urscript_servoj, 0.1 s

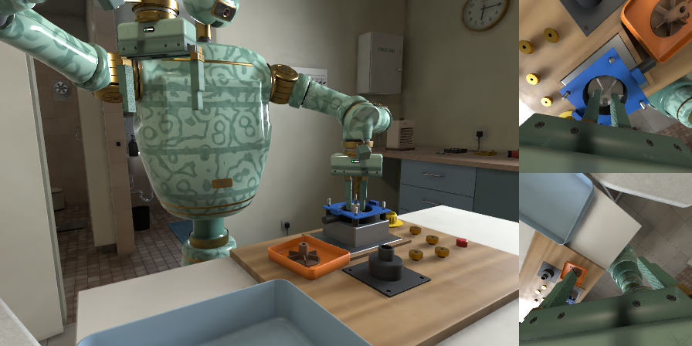R joints 116 45 -92 112 -112 119 -113, 411 -191 338, 1 0 -100, -64 -77 0, 110. L joints 58 54 -66 118 105 -113 48, 396 243 105, 2 -1 -100, -75 -67 -1, 19. Torso joints 378. Base. Camera 946 -285 309, -88 44 -17, 45 89 -2
servoj([2.0283, 0.7880, -1.6058, 1.9516, -1.9539, 2.0771, -1.9735]) # right
rq_move(0) # right
servoj([1.0153, 0.9438, -1.1519, 2.0669, 1.8358, -1.9786, 0.8405]) # left
rq_move(211) # left
set_torso([0.378])
set_base([0.000, 0.000, 0.0000])

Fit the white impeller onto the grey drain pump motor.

servoj([2.0296, 0.7832, -1.6070, 1.9442, -1.9537, 2.0788, -1.9772]) # right
servoj([0.9895, 0.9364, -1.1552, 2.0499, 1.8042, -1.9586, 0.8179]) # left
rq_move(255) # left
